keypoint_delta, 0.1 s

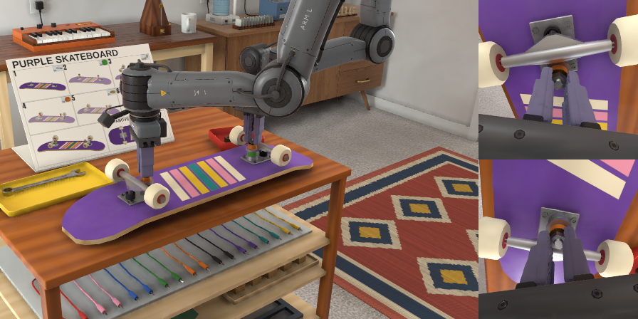R 61 564 1422, 0 100 0, -89 0 46, 16. L -187 564 1204, 0 100 0, -36 0 93, 16. Base. Camera 1411, 2 40 91, 100 -4 0

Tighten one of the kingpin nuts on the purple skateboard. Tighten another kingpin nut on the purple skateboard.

R500500500503500485495500518 L500500500508500515492500485 B500500500
